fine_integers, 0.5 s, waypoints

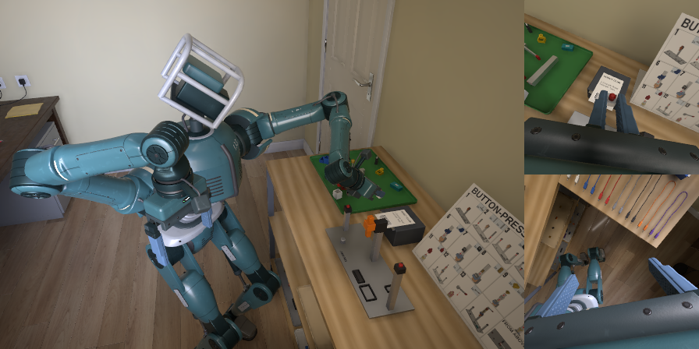R 328 -351 437, 0 0 -100, 0 -100 0, 110. L 518 276 226, 42 68 -61, 85 -52 0, 15. Base. Camera 748 -670 916, -49 67 -56, 82 57 -4
32812,-35085,43654,31402,-14,0,11000,51836,27602,22551,-21701,-12158,-10719,1472,0,0,0

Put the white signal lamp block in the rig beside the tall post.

32821,-35091,43652,31410,-12,0,11000,57799,16772,22534,-22983,-10638,-11334,0,1,0,1
